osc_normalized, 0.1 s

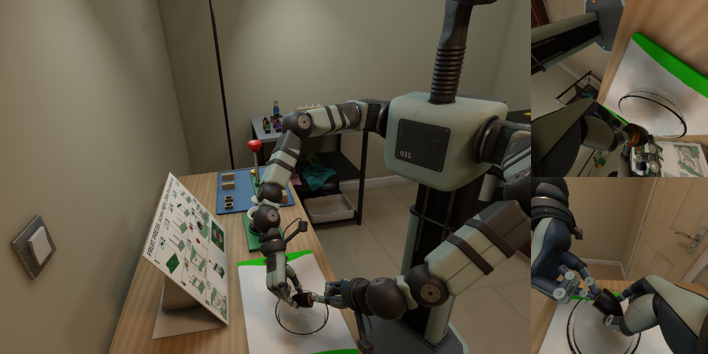R 601 14 940, -30 49 -82, 86 51 -2, 13, tips 12 22 105, 12 57 106, 6 37 53, -8 37 47. L 576 49 952, 52 -78 -34, 78 29 55, 0, tips 11 -33 104, 14 -40 105, 6 -37 58, -8 -35 51. Base. Camera 931 418 1529, -49 -75 -45, -81 58 -7

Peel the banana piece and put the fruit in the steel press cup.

[0.000, 0.000, 0.000, 0.000, 0.000, 0.000, 1.00, 0.000, 0.000, 0.000, 0.000, 0.000, 0.000, 0.000, 0.000, 0.000, 0.000, 0.000, 0.000, 0.003, -0.001, -0.001, 0.009, 0.004, 0.000, 1.00, 0.000, 0.000, 0.000, 0.000, 0.000, 0.000, 0.000, 0.000, 0.000, 0.000, 0.000, 0.000, 0.000, 0.000, 0.000]
